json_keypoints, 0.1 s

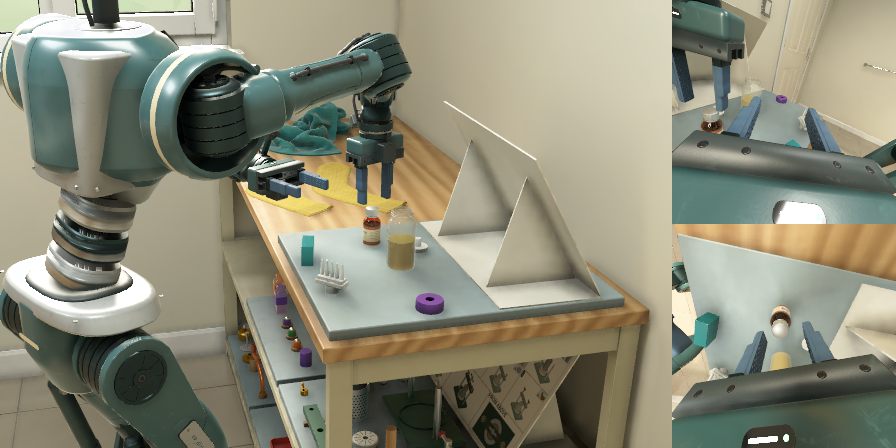R 561 -51 120, -1 -1 -100, 99 -11 -1, 51. L 432 0 153, 0 -100 0, -100 0 1, 62. Base. Camera -643 -1168 692, 65 67 -36, 72 -70 1
{"right": {"points": [562.6, -49.5, 240.2, 526.3, -47.2, 120.5, 596.6, -55.1, 119.9]}, "left": {"points": [432.3, 119.7, 153.1, 391.3, -0.3, 153.7, 473.5, -0.2, 152.8]}, "base": [0.0, 0.0, 0.000]}

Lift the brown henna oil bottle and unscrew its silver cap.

{"right": {"points": [558.6, -50.6, 232.2, 523.3, -48.0, 112.2, 593.6, -56.0, 112.2]}, "left": {"points": [432.2, 119.5, 153.2, 391.2, -0.5, 153.9, 473.4, -0.5, 152.9]}, "base": [0.0, -0.1, 0.000]}
